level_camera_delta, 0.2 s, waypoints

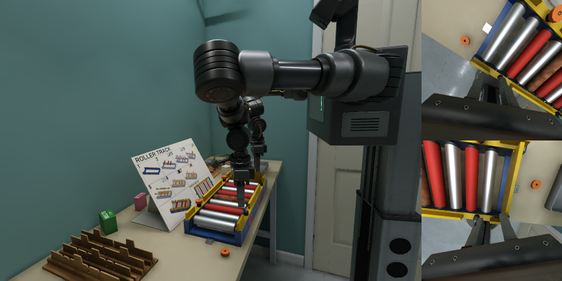R 210 326 987, 0 100 0, 7 0 100, 34. L 84 325 654, 0 100 0, 5 0 100, 34. Base. Camera 452, -1 18 98, 100 5 0

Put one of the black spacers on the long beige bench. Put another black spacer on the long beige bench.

R508511451500539500500 L521512531500542500500 B500500500
